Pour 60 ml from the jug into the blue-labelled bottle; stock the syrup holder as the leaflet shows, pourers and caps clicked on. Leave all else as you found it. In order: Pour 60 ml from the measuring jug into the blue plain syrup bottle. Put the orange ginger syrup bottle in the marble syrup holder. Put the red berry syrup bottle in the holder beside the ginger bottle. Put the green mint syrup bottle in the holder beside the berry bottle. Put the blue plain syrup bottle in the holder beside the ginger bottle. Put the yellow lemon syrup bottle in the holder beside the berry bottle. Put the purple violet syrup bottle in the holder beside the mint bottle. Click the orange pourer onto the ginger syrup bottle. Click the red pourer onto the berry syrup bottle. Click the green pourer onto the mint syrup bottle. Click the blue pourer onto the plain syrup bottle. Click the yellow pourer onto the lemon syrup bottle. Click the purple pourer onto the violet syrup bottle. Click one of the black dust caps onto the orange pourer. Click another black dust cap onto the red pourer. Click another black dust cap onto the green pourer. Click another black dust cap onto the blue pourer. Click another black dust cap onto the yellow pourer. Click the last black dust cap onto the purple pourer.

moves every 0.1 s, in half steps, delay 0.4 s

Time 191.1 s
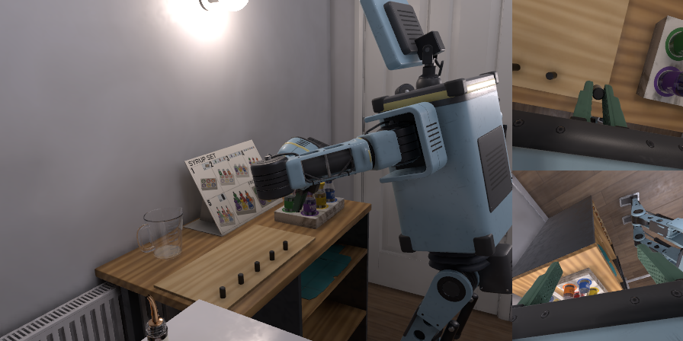C515 R642595686481597482569500427110e726559677 L529624582473595518556500583015e508571505

L523472597
L523480600
L524484601
L524488601
L524490601
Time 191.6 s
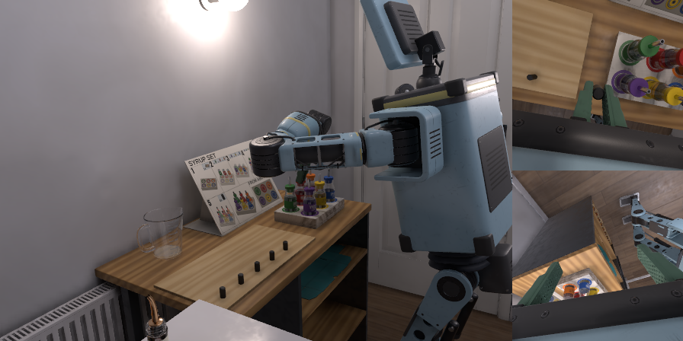C515 R642595686481597483569500427110e726559677 L534604604473595518556500583015e507563531

L524490601
L523490602
L523494602
L524502601
L522512595
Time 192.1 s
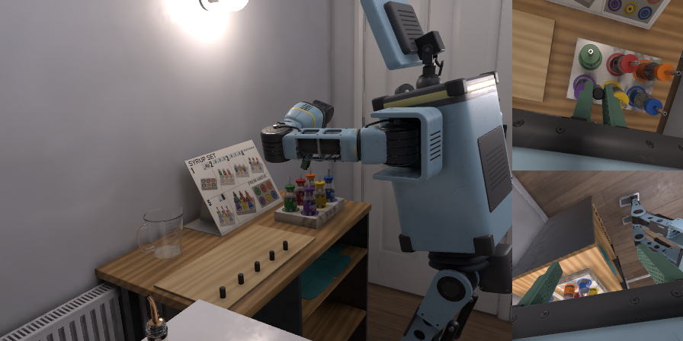C515 R642595686481597483569500427110e726559677 L541600631473595517556501583015e516560557

L518522586
L511530556
L503534528
L499524508
hold
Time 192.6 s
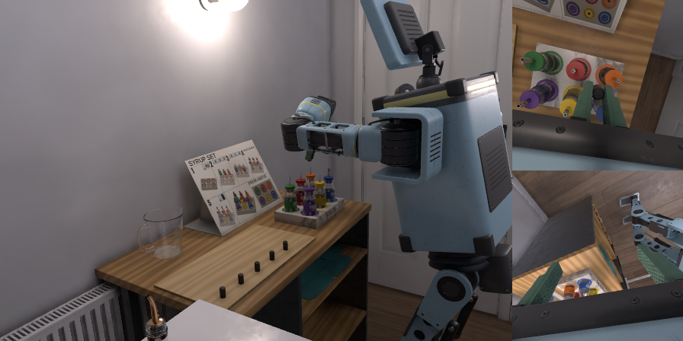C515 R642595686481597483569500427110e726559677 L548599659473595517556501583015e533558579

hold
hold
hold
L496502501
L493506500
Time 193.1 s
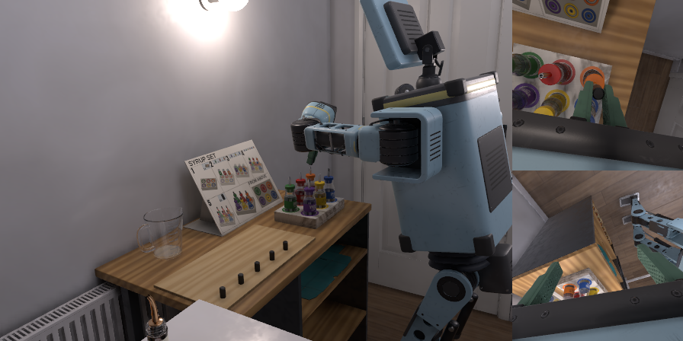C515 R642595686481597482569500427110e726559677 L550605667473595518556500583015e539560584

L496510501
L500510500
L502510499
L500512500
L500512500
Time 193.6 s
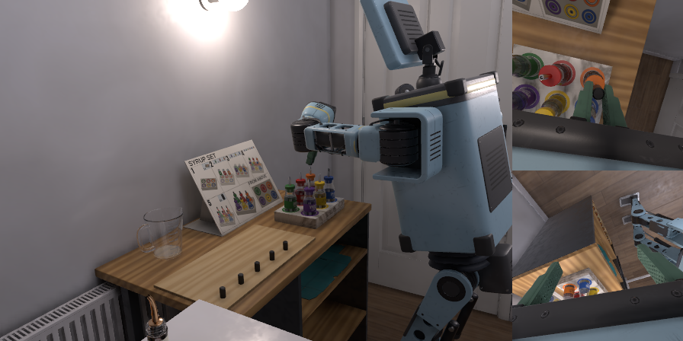C515 R642595686481597482569500427110e726559677 L549606667473595518556500583015e539561584

L500512500
L500512500
L500512500
L500510500
L500510500
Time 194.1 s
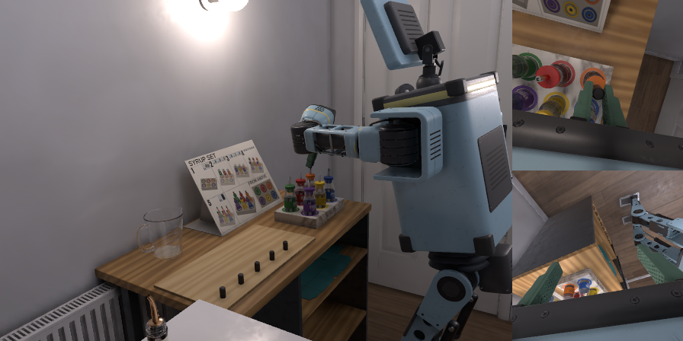C515 R642595686481597482569500427110e726559677 L549609667473595518556500583015e539562584

L500512500
L500512500e497498500
L500512500
L499514498
L497518500
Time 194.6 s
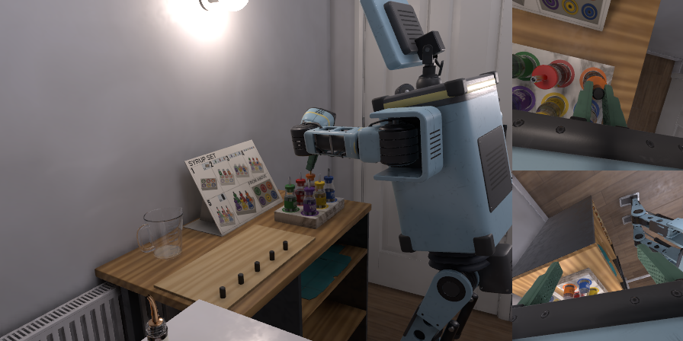C515 R642595686481597482569500427110e726559677 L550612667473595518556500583015e539564584

L497522500
L498502501500500500500
L498502501499500498500
hold
hold
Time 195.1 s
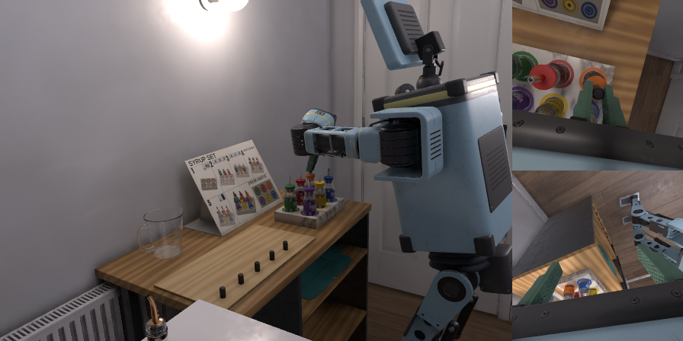C515 R643595685481597483569500427110e726559677 L550613666473594519557500582015e539564584

L500502500
hold
L498502501500500500518
hold
L500502500
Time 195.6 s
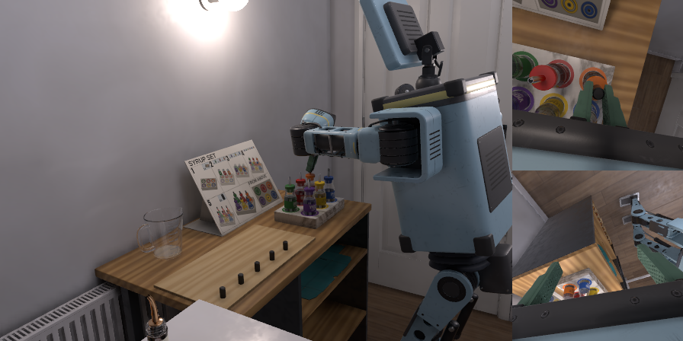C515 R642595686481597482569500427110e726559677 L549613667473595518557500582015e538564584

hold
hold
hold
L500474500
L499446496
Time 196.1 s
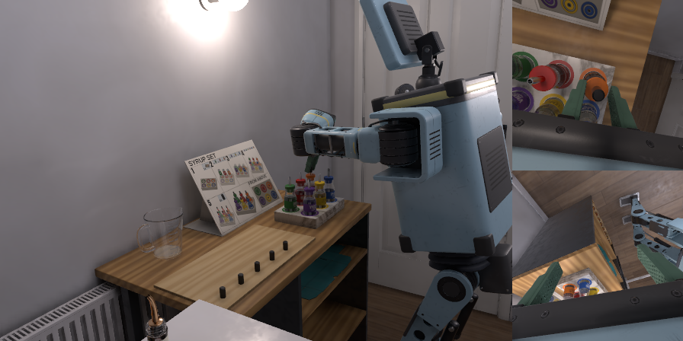C515 R642595686481597482569500427110e726559677 L549614667473595518557500582033e538564584

L491432474
L484436447497500500503
L475456422
L470480408500500500500
L469502399e433506418
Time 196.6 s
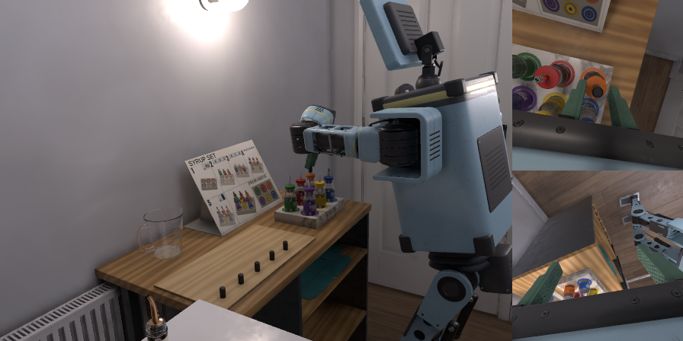C515 R642595686481597482569500427110e726559677 L549608666473595519557500582033e538561583

L469510399e439508413
L469516399
L469520399
L469520399
L470520398
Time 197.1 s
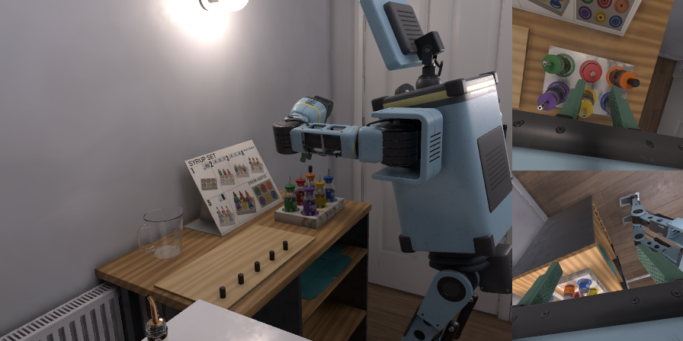C515 R642595686481597482569500427110e726559677 L543598646473594519557500582036e522558568

L470522398
L470522401
L469520399
L470520401
L470522401
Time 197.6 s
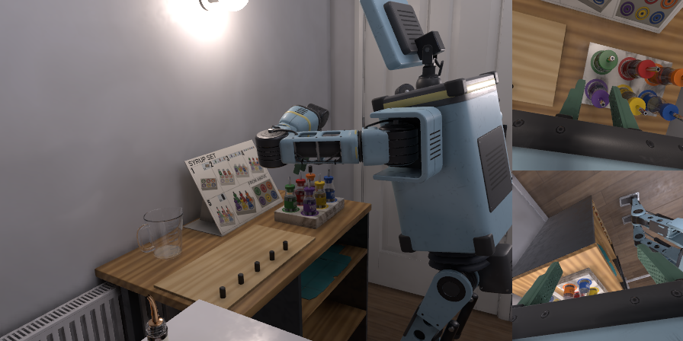C515 R642595686481597482569500427110e726559676 L534602619473594519557500582036e510562543

L471526402
L471532405e519498383
L471540410
L473554416
L477564425498500501500
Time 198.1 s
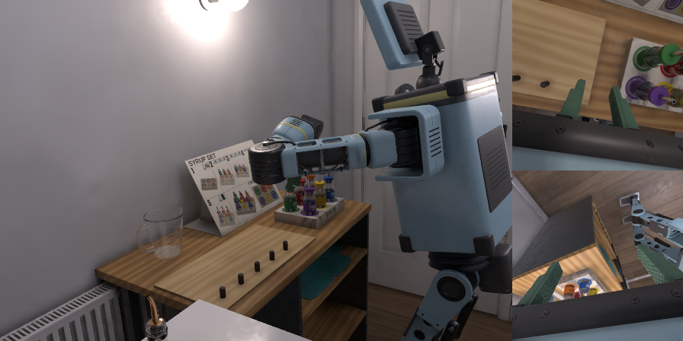C515 R642595686481597482569500427110e726559676 L525608592473595518557500582036e506565513

L483576443
L489580461
L493566480
L497546492
L499524498
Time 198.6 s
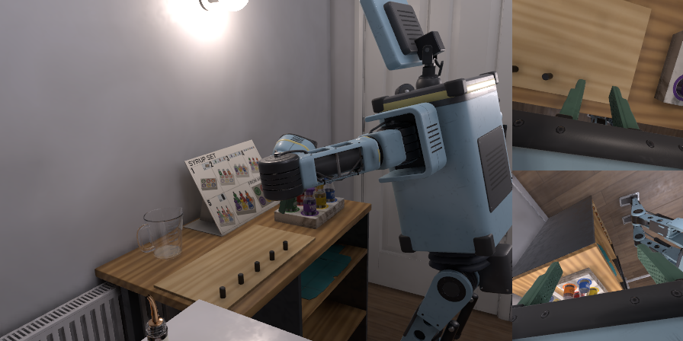C515 R642595686481597482569500427110e726559677 L519619570474595518557500582036e514566483

hold
hold
hold
L501516502
L504534502
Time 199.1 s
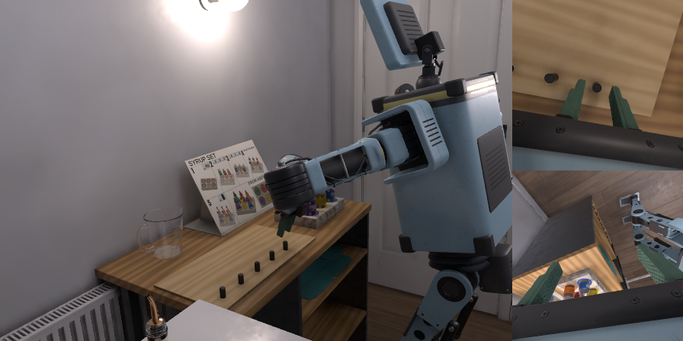C515 R642595686481597482569500427110e726559677 L516636562473595518557501582036e517569478

L503542500
L503540500502500499500
L503534500
L503528500
L501514502
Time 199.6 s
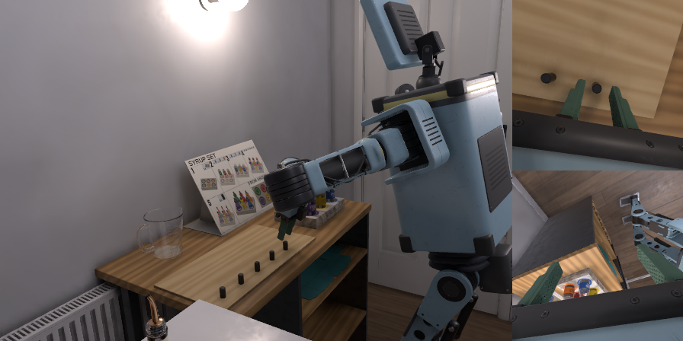C515 R642595686481597482569500427110e726559677 L517638562473595518557501582036e517571479

L500504500
hold
L500500500501500502464
L500500500
hold
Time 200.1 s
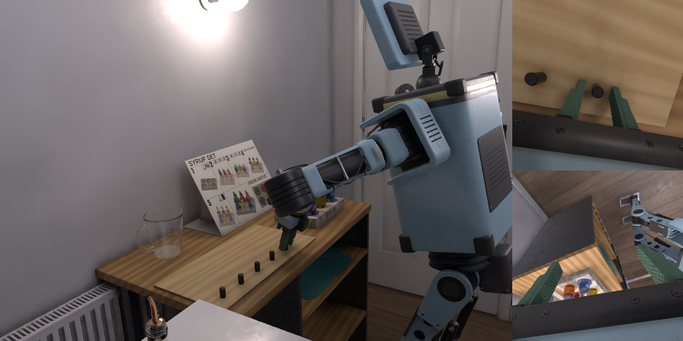C515 R642595686481597482569500427110e726559677 L517648563474595518557500582036e517574480

hold
hold
hold
hold
hold
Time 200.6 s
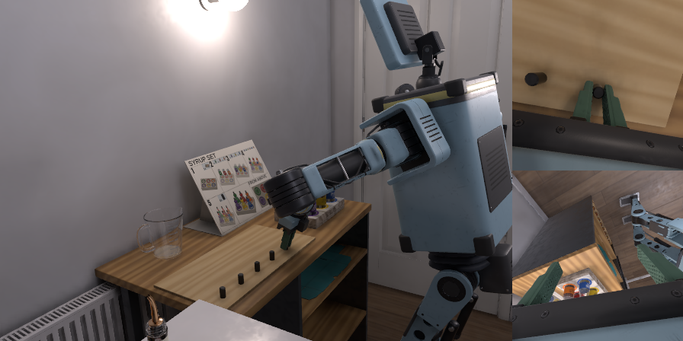C515 R642595686481597482569500427110e726559677 L517648563473594519557500582015e517574480

L503478515
L508456534e484492532
L512446561
L517444581
L521444591499500498500
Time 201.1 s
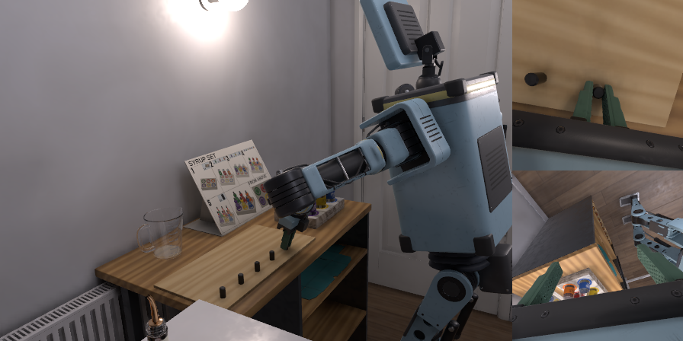C515 R642595686481597482569500427110e726559677 L517648563473595519557500582015e517574480

L523446592
L522446595
L521446596
L521448596
L521448594
